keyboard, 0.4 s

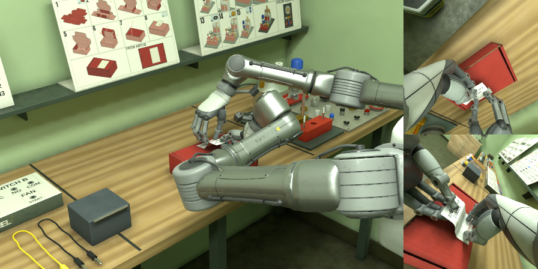R 14 681 1403, -6 100 4, -80 -2 -59, 24, tips 15 30 134, 25 71 135, 6 71 135, -11 71 131. L 55 664 1345, -62 26 74, -17 -97 20, 0, tips 18 -45 134, 25 -56 135, 6 -56 136, -12 -52 132. Base. Camera 1573, -1 43 90, 100 2 0

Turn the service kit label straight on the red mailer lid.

R> d1 f16 x1 thumb 0 2 0 index 0 -1 0 L> a1 r1 w1
